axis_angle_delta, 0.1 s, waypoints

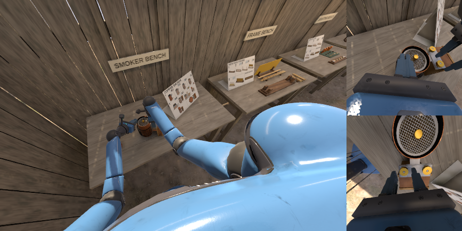R 598 -104 185, 1 1 -100, 95 -30 0, 39. L 664 14 200, 64 -58 -51, -67 -74 0, 2. Base. Head -25 52. Camera 99 -32 904, 56 -26 -79, -42 -91 0

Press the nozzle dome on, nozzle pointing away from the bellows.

right position: -2.0 -2.6 0.9; rotation: 0.50 -0.60 -0.63 14.8
left position: -0.5 3.6 -0.2; rotation: 0.81 0.48 -0.33 8.3; gripper: 4.0
base: 0.0 0.0 0.0
head: 0.3 0.0
